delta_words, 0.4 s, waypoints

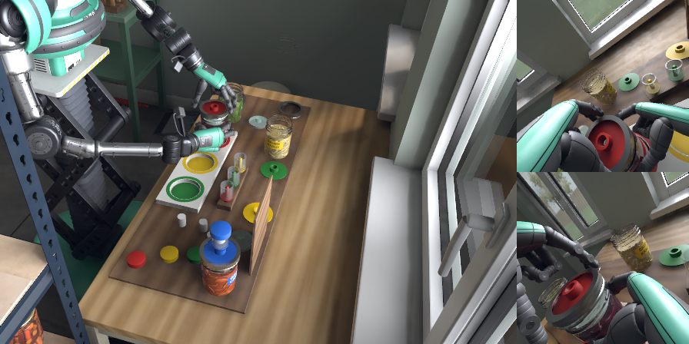R -80 879 1225, -1 31 95, 100 0 1, 74, tips 15 4 125, 24 93 126, 6 92 125, -10 43 56, -22 42 51. L -83 813 1232, 0 100 -2, -99 0 12, 96, tips 15 11 123, 24 -105 124, 6 -106 125, -10 -40 66, -21 -39 59. Base. Camera 963, 5 65 75, 100 -7 0

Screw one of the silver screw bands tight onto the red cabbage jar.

R near 1 close 14t500533496i499488501m500482498r500500500l501500500 L near 1 tipaway 1 ccw 17t500500500i500500500m500499500r500500500l500500500
